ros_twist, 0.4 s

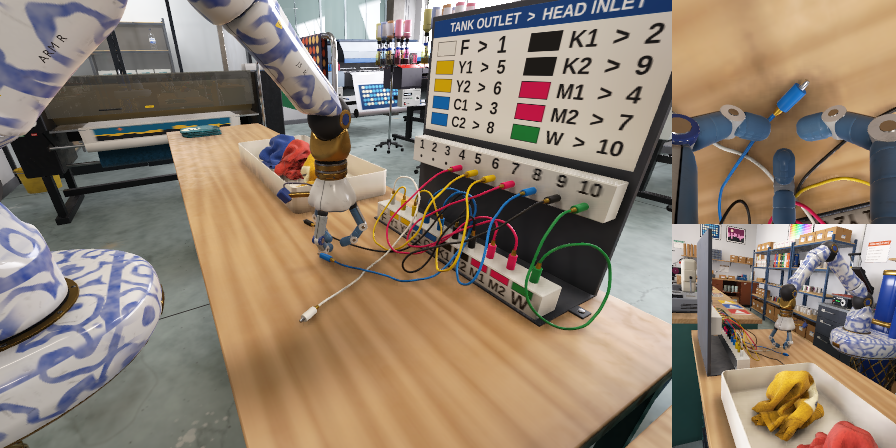R 547 42 858, 0 0 -100, 81 58 0, 24, tips 0 -20 133, 17 10 133, -17 10 133. Base. Camera 288 -480 1190, 41 80 -44, 88 -47 -3

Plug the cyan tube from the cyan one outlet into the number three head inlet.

twist: {linear: {x: -0.004, y: -0.002, z: -0.080}, angular: {x: 0.00, y: -0.01, z: -0.38}}
gripper: {position: 0.024}
thumb: {thumb_x: 0.000, thumb_y: 0.000, thumb_z: 0.000}
index: {index_x: 0.000, index_y: 0.000, index_z: 0.000}
middle: {middle_x: 0.000, middle_y: 0.000, middle_z: 0.000}
cmd_vel: {linear: {x: 0.000, y: 0.000}, angular: {z: 0.000}}
